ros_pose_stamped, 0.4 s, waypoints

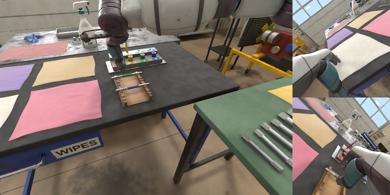R 813 -80 942, 1 -18 -98, 100 5 0, 29, tips 21 33 153, 30 82 154, 5 83 155. L 598 580 891, 0 0 -100, -100 0 0, 119, tips 21 13 152, 30 -130 154, 6 -130 154. Base. Head -17 41. Camera 259 -24 1235, 72 -22 -66, -30 -96 0
right_pose: {position: {x: 0.8126, y: -0.0797, z: 0.9415}, orientation: {x: 0.686, y: 0.722, z: -0.060, w: 0.065}}
right_gripper: {position: 0.0293}
right_thumb: {thumb_x: 0.0214, thumb_y: 0.0328, thumb_z: 0.1531}
right_index: {index_x: 0.0300, index_y: 0.0823, index_z: 0.1545}
right_middle: {middle_x: 0.0053, middle_y: 0.0828, middle_z: 0.1545}
left_pose: {position: {x: 0.5977, y: 0.5795, z: 0.8909}, orientation: {x: 0.707, y: -0.707, z: -0.001, w: 0.000}}
left_gripper: {position: 0.1190}
left_thumb: {thumb_x: 0.0214, thumb_y: 0.0135, thumb_z: 0.1519}
left_index: {index_x: 0.0299, index_y: -0.1296, index_z: 0.1536}
left_middle: {middle_x: 0.0057, middle_y: -0.1301, middle_z: 0.1545}
base: {forward: 0.0000, left: 0.0000, turn_left: 0.000}
head: {pan: -0.301, tilt: 0.720}

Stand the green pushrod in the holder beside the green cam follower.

right_pose: {position: {x: 0.8106, y: -0.0783, z: 0.9019}, orientation: {x: 0.685, y: 0.722, z: -0.067, w: 0.069}}
right_gripper: {position: 0.0294}
right_thumb: {thumb_x: 0.0210, thumb_y: 0.0327, thumb_z: 0.1531}
right_index: {index_x: 0.0300, index_y: 0.0824, index_z: 0.1545}
left_pose: {position: {x: 0.5978, y: 0.5791, z: 0.8913}, orientation: {x: 0.707, y: -0.707, z: 0.000, w: 0.000}}
